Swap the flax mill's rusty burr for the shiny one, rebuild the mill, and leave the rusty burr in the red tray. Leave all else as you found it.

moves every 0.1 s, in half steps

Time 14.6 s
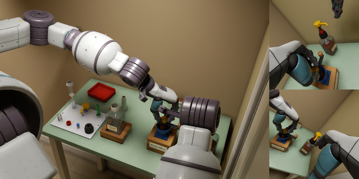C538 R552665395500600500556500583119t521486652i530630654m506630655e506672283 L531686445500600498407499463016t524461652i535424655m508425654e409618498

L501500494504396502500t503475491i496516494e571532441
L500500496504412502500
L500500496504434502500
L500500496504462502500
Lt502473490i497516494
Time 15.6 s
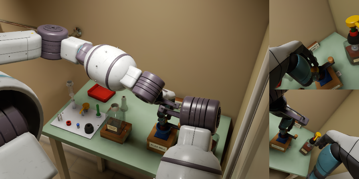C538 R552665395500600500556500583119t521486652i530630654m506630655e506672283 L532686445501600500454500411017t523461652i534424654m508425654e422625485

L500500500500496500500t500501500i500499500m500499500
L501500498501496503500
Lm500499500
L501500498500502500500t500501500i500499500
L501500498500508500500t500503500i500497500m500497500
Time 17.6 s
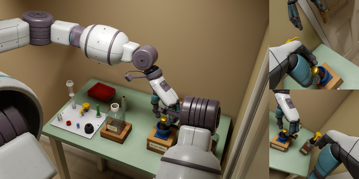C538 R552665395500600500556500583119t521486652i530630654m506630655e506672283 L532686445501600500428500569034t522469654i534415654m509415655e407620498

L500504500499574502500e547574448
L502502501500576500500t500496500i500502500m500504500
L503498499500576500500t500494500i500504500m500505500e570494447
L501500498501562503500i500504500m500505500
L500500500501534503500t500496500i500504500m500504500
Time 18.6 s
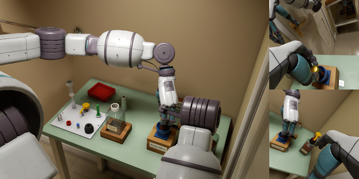C538 R552665395500600500556500583119t521486652i530630654m506630655e506672283 L532686446500600501470499596019t522461653i533421654m509422654e418628488

L496498498498420499500t502481494e433496552
L499498497498428499500t502482495
L499498497500432500500t502485496
L499498497501434498500t502487497i499506499m500507498
L499500497499434497500t502488497i499504499m500506498e469514515
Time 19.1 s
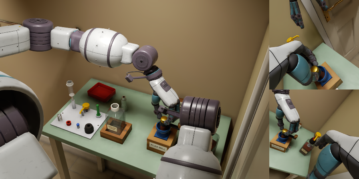C538 R552665395500600500556500583119t521486652i530630654m506630655e506672283 L531686445499600500417499555018t521461653i533422654m509422654e405623499

L499500497499432497500t502490497m500505498e473554499
L501500498501432498500t502492498i500502499m500503499e486552492
L502500496502428501500t502494498i500501499m500503499
L502500496502424501500t502495499
L502500496503422499500t502494499
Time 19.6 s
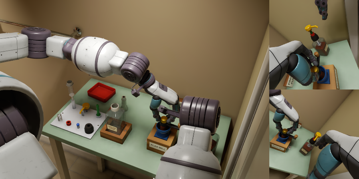C538 R552665395500600500556500583119t521486652i530630654m506630655e506672283 L531686445500600499400499493020t521461653i534421654m509422654e402634497

L502500496503412499500t502491498i499503500m500505499
L504500497504400502500t503489497i499504499m500505498e560526449
L505500496504400502500t501494499i500502500m500503499
L505500496504412502500t499500500i500500499m500500499e571514438
L504500497504434502500t500501500i500499500m500499500e559496455
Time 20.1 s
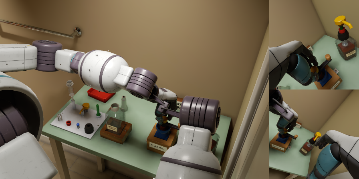C538 R552665395500600500556500583119t521486652i530630654m506630655e506672283 L532686444501600498440499420020t520461653i533421654m509421654e416641485

L503498499504464502500t501501500i500499500m500499500
Lt501501500i500498500
L500500500502502501500t501501500i500498500m500499500
L499500502502530501500t501504500i500495500m500496500
L497502501502574501500t501504500i500497500m500496500e448474553
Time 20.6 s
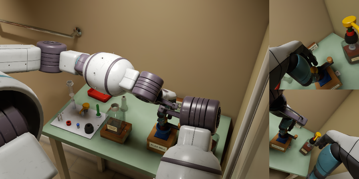C538 R552665395500600500556500583119t521486652i530630654m506630655e506672283 L532686444500600500445500416026t521464653i533418654m509418654e418639483

L496500503500602500500t500504500m500496500
L495498504498606499500t500503500m500499500e427468565
L495500504496600500500i500500501
L500498504496588498500i500499501
L503498504496578498500e472472526
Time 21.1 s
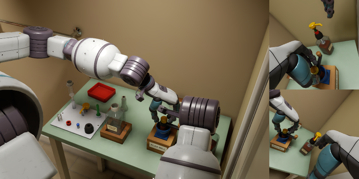C538 R552665395500600500556500583119t521486652i530630654m506630655e506672283 L531686445499600501400500492033t521469653i533416654m509415654e404631497

L501500503496572498500
L500498504496568498500
L500500504497568501500
L501498503497568501500
L502498501498566499500
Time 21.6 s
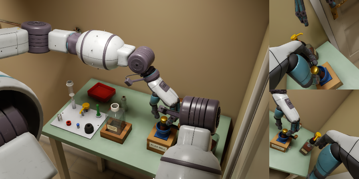C538 R552665395500600500556500583119t521486652i530630654m506630655e506672283 L531686445500600501416500554033t521469653i533416655m509415654e404627498

L502500501498570499500
L502500501497576501500
L503500499499578502500t500498500i500501500m500501500
L503500499499576502500t500494500i500505500m500505500
L503500499499572502500e572474453
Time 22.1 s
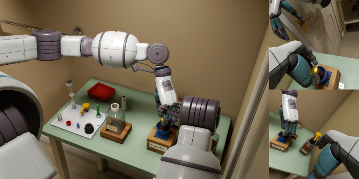C538 R552665395500600500556500583119t521486652i530630654m506630655e506672283 L531686445501600500469500595030t521467653i533417655m509417654e417631488

L501500498500548500500t500495500i500505500m500505500
L502496501502520501500t501495499m500502499
L497500501501502503500t501488497i499505499m500505498
L499498502502492501500t502483495i499507498m500506497e494492506
L500500500500462500500t502485496e466498529
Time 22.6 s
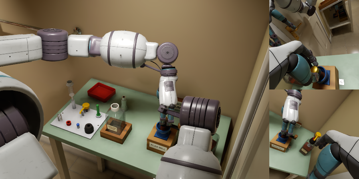C538 R552665395500600500556500583119t521486652i530630654m506630655e506672283 L532686445500600500488500599020t521462653i533422655m509421654e423627485

L498500499500430500500i499507498m500507498
L496498498500418500500t501488497m500506499e426514551
L498498499500422500500i499506498m500505499
L498500499498426499500t501490498i499505499m500504499
L499500497499430497500t502492498i500504499e454492529
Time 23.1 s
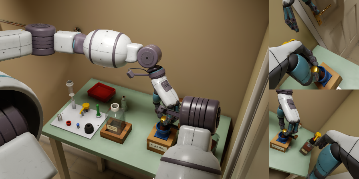C538 R552665395500600500556500583119t521486652i530630654m506630655e506672283 L531686445499600500427499569019t521462653i534422654m509422654e407627496

L499500497501430498500t502493498i500503499m500503499e463528514
L499500497501428498500t502495498i500502499m500502499e471554498
L499500497500428500500t501496499
L501498498500426500500t502495499
L501500498503422499500t502491498i499504499m500505498
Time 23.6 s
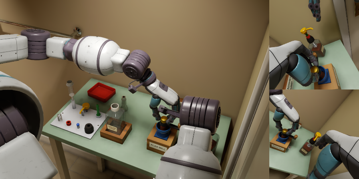C538 R552665395500600500556500583119t521486652i530630654m506630655e506672283 L531686445499600499400500509021t521462653i534422654m509421654e401635497

L502500496503418499500t502488497i499505499m499506498
L502500496502408501500i499506499
L502498496504396502500e563530444
L504498497504398502500t501495499i499503499m500503499
L505500496504410502500t500501500i500500499m501500500e574500445
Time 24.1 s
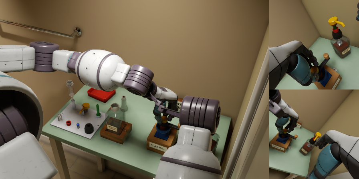C538 R552665395500600500556500583119t521486652i530630654m506630655e506672283 L532686444501600498429499430019t520462653i534423654m508422654e412644486

L502498496505436503500i500499500m501499500e562470466
L501498498505468503500t501501500i500498500m500499500e539464487
Lt500501500
L497500501501498503500t500501500i500498500m500499499
Lt500504500i500495500m500496499
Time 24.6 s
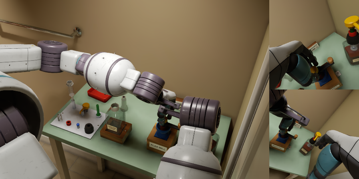C538 R552665395500600500556500583119t521486652i530630654m506630655e506672283 L532686444500600500453500412023t520464653i534420654m509419654e420639482

L500500500t500504500i500496500
Lt500504500i500497500m500497500
L502500501500502500500t501502500i500498500m500499501e500488504
L502500501500506500500t501502500e499478511
L500500500500532500500e478472531
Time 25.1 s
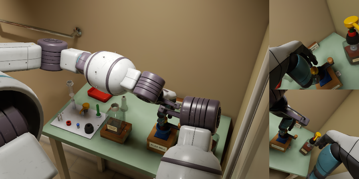C538 R552665395500600500556500583119t521486652i530630654m506630655e506672283 L532686444500600500451500413032t521468653i534416654m509415654e421637482

L497502501500578500500
L495498504498604499500e425470570
L495498504496604498500
L498498504496596498500e442470548
L499500502496584498500
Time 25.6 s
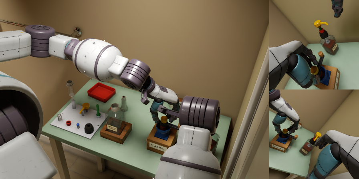C538 R552665395500600500556500583119t521486652i530630654m506630655e506672283 L531686445499600501403499477033t521469653i534415654m509415654e406629497

L501498503496574498500
L500500500496570498500
L501498503496568498500
L501498503496566500500
L501498503497564501500
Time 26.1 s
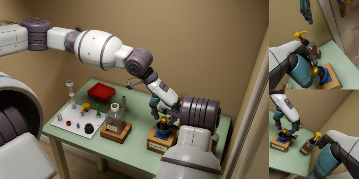C538 R552665395500600500556500583119t521486652i530630654m506630655e506672283 L531686445500600501409500541033t521469653i534415654m509415654e403624500

L502500501498564499500
L502500501498568499500
L502500501497572501500
L503500499499574502500i500499500e557530451
L503500499499574502500t500497500i500502500m500504500
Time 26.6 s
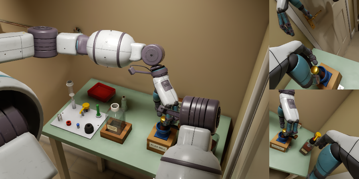C538 R552665395500600500556500583119t521486652i530630654m506630655e506672283 L532686446501600500452500588034t521469653i534415654m509415654e412631492

L502502496499574502500t500496500i500504500m500505500e571484450
L501498498500556500500t500496500m500505500e559464464
L501498498502528501500t500496500i500504500m500504500
Li500504500
L499500502501496503500t500501500i500499500m501500500
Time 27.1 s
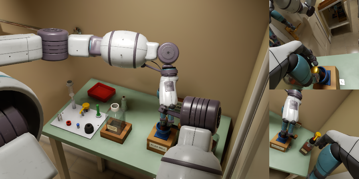C538 R552665395500600500556500583119t521486652i530630654m506630655e506672283 L532686445500600500490500600023t521464653i534421654m509422654e423627484

L499498502500470500500t501495499i499501500m500502499
L500500500500438500500t501488497i499503499m500506498e441506549
L497500501500420500500t501486496i499507498m499508497e426512555
L496498500500418500500t502484496i499507498m499508497
L496498498499424497500t503484496i499508498
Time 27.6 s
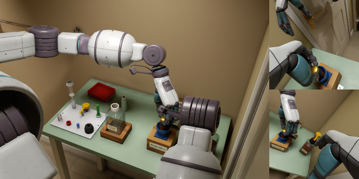C538 R552665395500600500556500583119t521486652i530630654m506630655e506672283 L532686445499600501441499581019t520461652i534421654m509423654e411628494

L497498496499428497500t503483495i499509498m500509497
L498498495498430499500m500509497e461516517
L500498496500430500500t502485496m500508497e469554499
L500498496501428498500t502487496i499506498m500507497
L500498496501426498500t502490497i499505498m500505498
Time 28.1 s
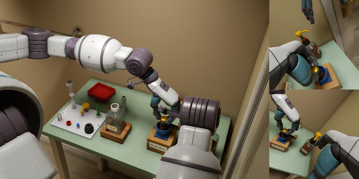C538 R552665395500600500556500583119t521486652i530630654m506630655e506672283 L532686445499600500404499527018t520461652i534422654m509424654e402634498

L500498496501422498500t502492498i499504499m500504499
L501498494503418499500
L501500494502412501500
L503500495502400501500t503492498i499504499
L504500493503396499500t502495499i499502499m500503499e570530436
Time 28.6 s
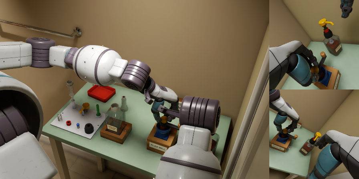C538 R552665395500600500556500583119t521486652i530630654m506630655e506672283 L532686445500600498414499449019t520462653i534422654m509424654e408642490

L504498493504406500500t500499500i500501500m500501500e572510439
L504498493504426502500t500500499i500499500m500499500e565484456
L505500496504458502500t501500500e541488472
Lt501501500i500499500m500500499
L499500497502500501500i500498500m500500499
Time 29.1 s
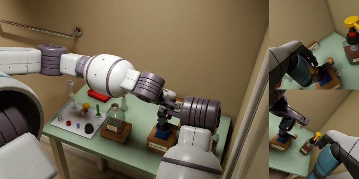C538 R552665395500600500556500583119t521486652i530630654m506630655e506672283 L532686444500600500453500412023t520464653i534421654m509421655e420642480

L498500499500520500500t500504500i500496500m500497500
L500500500500564500500t500505500i500495500m500493500
L499500502498600499500t501504500m500493499
L495498504498608499500e424472568
L495498504496602498500m500499500
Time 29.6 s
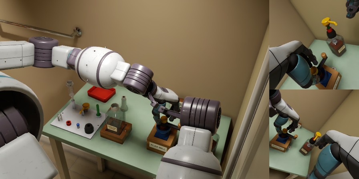C538 R552665395500600500556500583119t521486652i530630654m506630655e506672283 L532686444499600501410500456034t521468653i534416654m509413654e408638492

L498498504496590498500m500501501e454470541
L501500503496580498500m500502501
L502498501496574498500
L500498504496570498500
L500500504496570500500t500500501
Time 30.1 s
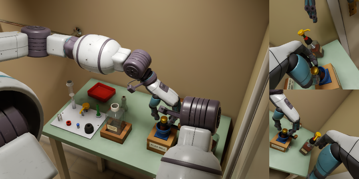C538 R552665395500600500556500583119t521486652i530630654m506630655e506672283 L531686445500600501404500530033t521469653i534416654m509415655e402631498

L501500503497568501500
L502500501497568501500
L502500501497572501500
L502500501497576501500
L503500499499576502500t500498500m500502500
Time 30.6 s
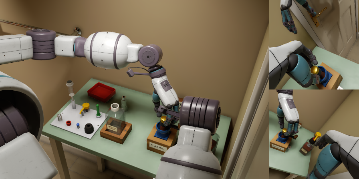C538 R552665395500600500556500583119t521486652i530630654m506630655e506672283 L532686445501600500444500583033t521469654i534416654m509415655e410633493

L501500498499576502500t500494500i500504501m500505500e569484454
L501500498499572502500m500505500e571458459
L502498501500548500500t500495500i500505500m500505500
L500498500502520501500t500497499m500502499
L498500499501502503500t501492498i499504499m500503499
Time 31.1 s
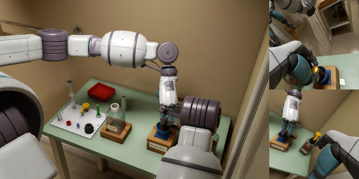C538 R552665395500600500556500583119t521486652i530630654m506630655e506672283 L532686445501600500490500600022t521463654i534420655m509421655e423628484

L500500500501490503500t500498500i500502500m500501500e494494506
L498500499500462500500t500498500m500501500
L498500499500430500500t501494498i500503499m500503499
L497500501500418500500t502492498
L497498501498422499500t502494498i499502499m500502499
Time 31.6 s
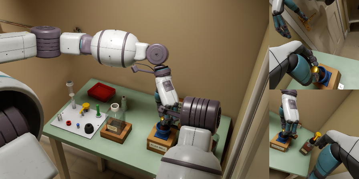C538 R552665395500600500556500583119t521486652i530630654m506630655e506672283 L532686445499600501449499586020t520462653i534422654m509422654e413628493

L498498499498426499500t502495499
L499500497501428498500t502495499e455496528
L498500495501430498500t502493499i499504499m500503499e460532510
L497498496499428497500t502492498e470556497
L499500497499426497500m500503499
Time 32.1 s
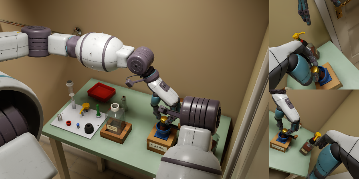C538 R552665395500600500556500583119t521486652i530630654m506630655e506672283 L531686445499600500407499536020t520462653i533422654m509422654e402633498

L500498496501424498500
L502498496502422501500t502494499
L503500495502418501500i500504499
L503498495503410499500
L503498495503396499500i500503499e562532445
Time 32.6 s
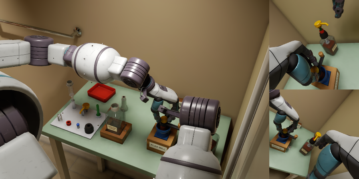C538 R552665395500600500556500583119t521486652i530630654m506630655e506672283 L532686445500600499408499462020t520462653i534422654m509422654e406640492

L503500495502396501500t501497500i500501500m500501500
L505500496504410502500t501500500i499500500m500501500e574500445
L505498496504436502500t501500500i500499500m500499500e560478462
L502498496504468502500t501501500i500499500e532492474
Li500498500m500499499
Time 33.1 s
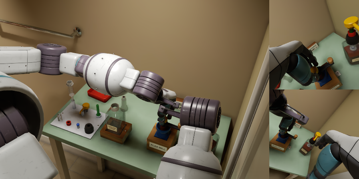C538 R552665395500600500556500583119t521486652i530630654m506630655e506672283 L532686444500600499452499412023t521463654i534421654m509420655e419642480

L500500500502504501500t500501499i500498500
L500500500503534499500t500505500i500495500m500496500
L499500502500578500500t500505500m500495500
L496500503498604499500m500495500e425474570
L494498506498606499500i500498500m500499500
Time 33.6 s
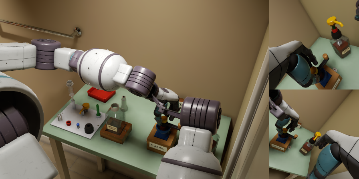C538 R552665395500600500556500583119t521486652i530630654m506630655e506672283 L532686444499600501417500444032t521468653i534416654m509415654e411639489

L495498504496598498500t501501500
L498498504496586498500e458472539
L501500503496578498500
L501500503496574498500
L500500504496570500500
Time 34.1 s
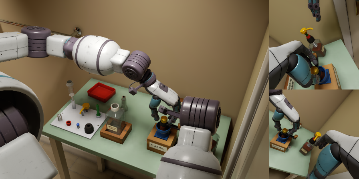C538 R552665395500600500556500583119t521486652i530630654m506630655e506672283 L531686445500600501402500521033t521469653i534415654m509415654e402632498

L501498503496568500500
L502498501498568499500
L502500501498570499500
L501500503497574501500
L502500501497576501500
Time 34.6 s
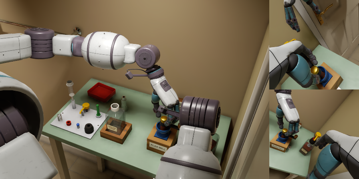C538 R552665395500600500556500583119t521486652i530630654m506630655e506672283 L531686445501600500435500576033t521469653i534415654m509415654e408632494

L503500499499576502500t500497500i500502500m500502500e565494456
L501500498499576502500t500495500i500504500m500504500e572476453
L501498498500568500500t500495500i500504500m500504500e568458460
L501500498500540500500t500496500i500504500m500505500
L502500501501514503500t500499500i500501500m501500500
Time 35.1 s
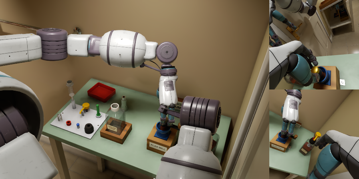C538 R552665395500600500556500583119t521486652i530630654m506630655e506672283 L532686445501600499489501599025t522465654i534419654m509419654e423627485

L499502502501504503500t500492498i499503499m500502499
Lt501484495i499506498m500505497
Lt502480494i499508498m499508497
Lt502483495
L499498497500498500500t502480493i499509497m499509497
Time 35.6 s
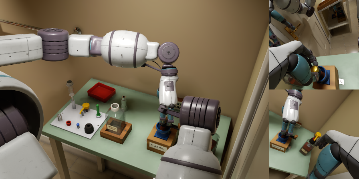C538 R552665395500600500556500583119t521486652i530630654m506630655e506672283 L532686446500600500491500600019t522460652i533421654m509422653e424627484

L499496497500494500500m500508497
L500496496500482500500t502480494i499509498
L500496496500450500500t502481495e454500538
L499496497500422500500t502482495i499508498m500507498e430490560
L499496497501418498500t502483495i498506498m500506498e431476558
